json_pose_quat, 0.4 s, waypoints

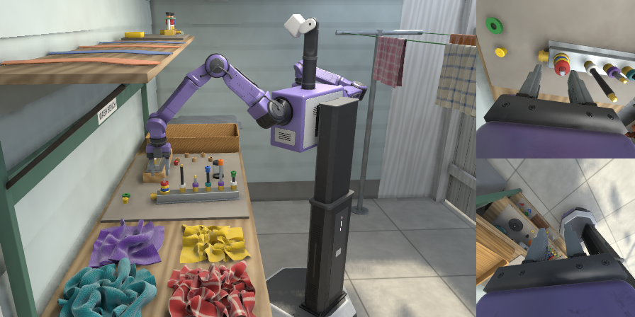R 382 -430 273, 0 0 -100, -95 -32 0, 33. L 373 591 139, -1 2 -100, -68 -74 0, 50. Base. Camera -924 1494 749, 64 -69 -33, -73 -68 0
{"right": {"position": [0.382, -0.430, 0.273], "rotation": [0.000, 0.812, -0.584, 0.000], "gripper": 0.033}, "left": {"position": [0.373, 0.591, 0.139], "rotation": [0.005, -0.932, 0.363, 0.010], "gripper": 0.050}, "base": [0.000, 0.000, 0.000]}

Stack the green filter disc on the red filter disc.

{"right": {"position": [0.383, -0.430, 0.272]}, "left": {"position": [0.436, 0.629, 0.133], "rotation": [0.026, -0.869, 0.492, 0.045]}, "base": [0.000, 0.000, -0.001]}
